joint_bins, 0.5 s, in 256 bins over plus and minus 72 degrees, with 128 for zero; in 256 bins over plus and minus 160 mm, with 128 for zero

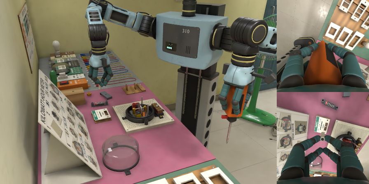R joints 120 41 -118 103 -71 78 69, 470 -170 187, 0 -1 -100, -97 25 -1, 7, tips 18 -12 130, 19 11 130, -19 7 129, -19 -7 129. L joints 101 77 -82 102 -84 108 22, 432 393 258, 0 0 -100, 100 -9 0, 19, tips 19 17 130, 19 -18 130, -19 -17 130, -19 17 130. Torso joints 675. Base. Camera 1070 581 612, -67 -59 -45, -66 75 -1

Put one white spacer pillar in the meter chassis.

128 99 138 134 134 121 160 0 128 128 128 128 128 128 128 128 128 128 128 128 128 128 128 128 128 128 128 10 128 128 128 128 128 128 128 128 128 128 128 129 127 128 128 128
